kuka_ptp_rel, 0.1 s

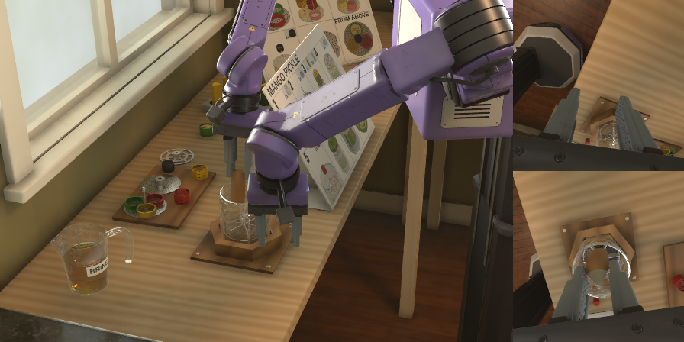R joints 115 -5 58 84 104 63 -12, 460 114 175, 6 14 -99, 93 -37 0, 28. L joints 162 54 -5 121 -38 -58 -63, 400 334 167, -2 -21 -98, 99 -12 1, 46. Torso joints 817. Base. Camera 466 1516 944, -2 -88 -48, -100 4 -3

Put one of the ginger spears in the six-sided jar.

R: PTP_REL {A1 -1.78, A2 -0.56, A3 -0.94, A4 -0.64, A5 -0.88, A6 -1.42, A7 0.86}
R: GRIP(24.4)
L: PTP_REL {A1 0.06, A2 -0.01, A3 -0.04, A4 0.05, A5 -0.02, A6 0.02, A7 0.02}
